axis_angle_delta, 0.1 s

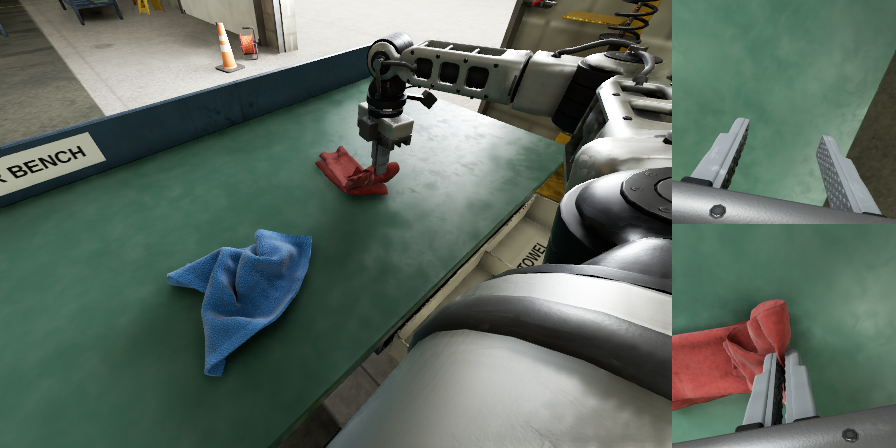R 415 -474 295, -2 0 -100, -97 24 2, 5. L 372 273 431, 0 0 -100, -100 -1 0, 59. Base. Head -43 46. Camera 99 -55 656, 51 -48 -72, -68 -73 0

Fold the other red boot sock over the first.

right position: 1.1 -0.3 -0.9; rotation: 0.13 0.63 0.77 4.6; gripper: 0.3
left position: 0.0 0.0 0.0
base: 0.0 0.0 0.0
